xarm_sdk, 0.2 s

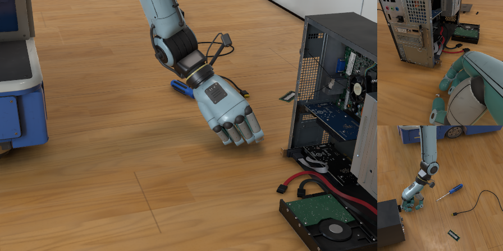R 374 706 8, -2 55 -84, 100 4 0, 7, tips 21 38 128, 21 74 130, 8 52 88, -12 48 78, -26 47 71. Camera 1283 236 573, -83 29 -47, 32 95 3
arm.set_servo_cartesian([374.1, 706.4, 8.3, -180.0, -33.1, 92.5])
arm.set_gripper_position(55)
arm.move_thumb(20.6, 37.8, 128.2)
arm.move_index(21.0, 74.2, 129.6)
arm.move_middle(7.8, 51.8, 88.3)
arm.move_ring(-11.9, 48.0, 78.3)
arm.move_little(-25.6, 46.9, 71.1)

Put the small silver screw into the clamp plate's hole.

arm.set_servo_cartesian([380.6, 709.1, 0.9, -179.9, -33.1, 94.1])
arm.set_gripper_position(52)
arm.move_thumb(20.7, 38.1, 127.7)
arm.move_index(21.4, 73.9, 129.5)
arm.move_middle(7.7, 51.4, 87.7)
arm.move_little(-25.4, 46.9, 71.3)
